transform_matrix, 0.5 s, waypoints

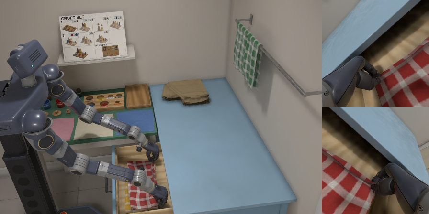R 567 -172 689, -8 0 -100, 100 5 -8, 0, tips 15 39 125, 22 50 126, 5 50 125, -12 47 121, -28 48 109. L 566 147 689, -8 1 -100, -100 5 8, 0, tips 15 -36 125, 21 -50 126, 4 -51 125, -12 -47 122, -27 -49 109. Base. Camera 485 -1349 2117, 8 82 -57, 99 -13 -4
right matrix: -0.052 0.996 -0.077 0.567 0.999 0.052 -0.004 -0.172 0.001 -0.077 -0.997 0.689; gripper: 0.000; thumb: 0.015 0.039 0.125; index: 0.022 0.050 0.126; middle: 0.005 0.050 0.125; ring: -0.012 0.047 0.121; little: -0.028 0.048 0.109
left matrix: -0.051 -0.995 -0.081 0.566 -0.999 0.051 0.007 0.147 -0.003 0.081 -0.997 0.689; gripper: 0.000; thumb: 0.015 -0.036 0.125; index: 0.021 -0.050 0.126; middle: 0.004 -0.051 0.125; ring: -0.012 -0.047 0.122; little: -0.027 -0.049 0.109
base: 0.000 0.000 0.000

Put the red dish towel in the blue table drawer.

right matrix: -0.053 0.989 0.136 0.576 0.999 0.052 0.010 -0.172 0.003 0.136 -0.991 0.691; gripper: 0.026; thumb: 0.015 0.027 0.124; index: 0.021 0.067 0.126; middle: 0.004 0.067 0.125; ring: -0.012 0.066 0.122; little: -0.028 0.066 0.110
left matrix: -0.049 -0.990 0.134 0.575 -0.999 0.048 -0.005 0.147 -0.001 -0.134 -0.991 0.690; gripper: 0.026; thumb: 0.015 -0.027 0.124; index: 0.021 -0.069 0.125; middle: 0.004 -0.066 0.125; ring: -0.013 -0.065 0.122; little: -0.028 -0.066 0.109
